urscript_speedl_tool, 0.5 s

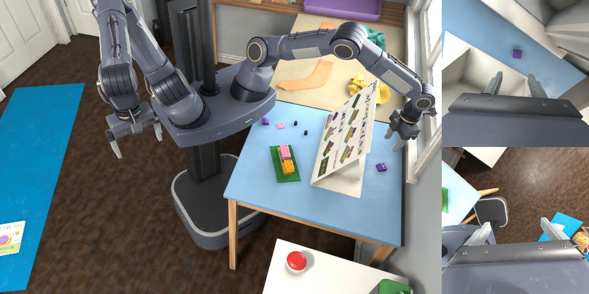R -248 704 626, 0 100 0, -86 0 -51, 110. L 619 967 848, -10 100 -1, 12 0 -99, 56. Base. Camera 1886, -2 75 66, 100 3 0

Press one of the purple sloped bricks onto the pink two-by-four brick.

speedl(in_tool([0.000, -0.001, 0.000, 0.00, 0.00, 0.00]), a=5) # right
rq_move(0) # right
speedl(in_tool([0.028, 0.005, 0.168, 0.00, 0.15, 0.02]), a=5) # left
rq_move(126) # left
set_base([0.000, 0.000, 0.000])
